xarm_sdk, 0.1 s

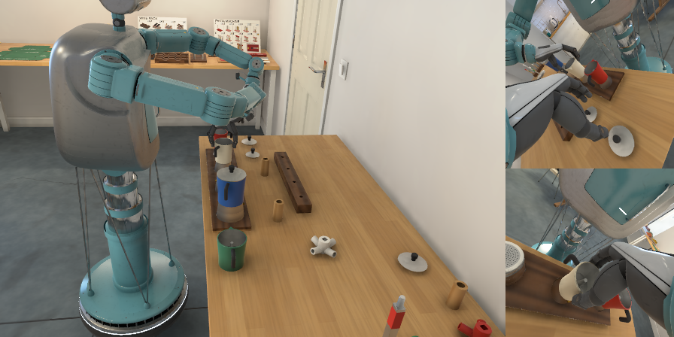R 389 -4 926, 1 1 -100, -96 28 -1, 64, tips 15 6 124, 21 85 125, 4 85 125. L 495 247 939, 0 0 -100, 43 90 0, 70, tips 16 -4 124, 21 -90 125, 4 -89 125. Base. Camera 281 -1303 1532, 15 87 -48, 99 -14 5
right.set_servo_cartesian([388.7, -3.7, 925.6, -179.7, 0.5, -106.3])
right.set_gripper_position(563)
right.move_thumb(15.0, 6.1, 124.2)
right.move_index(21.4, 84.6, 125.3)
right.move_middle(4.2, 84.6, 125.1)
left.set_servo_cartesian([494.7, 247.4, 938.6, -179.7, 0.0, 154.2])
left.set_gripper_position(622)
left.move_thumb(15.6, -4.1, 124.2)
left.move_index(20.8, -89.6, 125.1)
left.move_middle(3.8, -89.0, 125.4)
base.move(0.0, 0.0, 0.0)

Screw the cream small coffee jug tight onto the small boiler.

right.set_servo_cartesian([389.0, -3.8, 925.4, -179.7, 0.6, -106.3])
right.set_gripper_position(409)
right.move_thumb(16.0, 22.5, 123.2)
right.move_index(21.3, 75.6, 124.3)
right.move_middle(4.2, 80.0, 124.1)
left.set_servo_cartesian([495.0, 247.3, 938.4, -179.7, 0.0, 154.3])
left.set_gripper_position(625)
left.move_thumb(15.8, -4.1, 124.2)
left.move_index(20.8, -90.2, 125.0)
left.move_middle(3.9, -89.6, 125.3)
base.move(0.0, -0.1, 0.0)
